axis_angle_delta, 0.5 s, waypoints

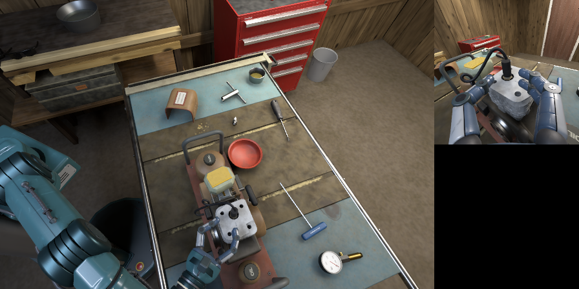R 167 -598 216, 99 -11 -9, -12 -99 -5, 36, tips 0 -26 122, 10 24 123, -10 25 123. Camera 63 -629 797, 46 22 -86, 43 -90 0

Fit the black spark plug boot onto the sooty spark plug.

position: -8.1 0.9 0.6; rotation: -0.25 -0.97 0.04 0.9; gripper: 6.0; thumb: 0.0 -1.2 0.0; index: 0.0 1.2 0.0; middle: 0.0 1.2 0.0
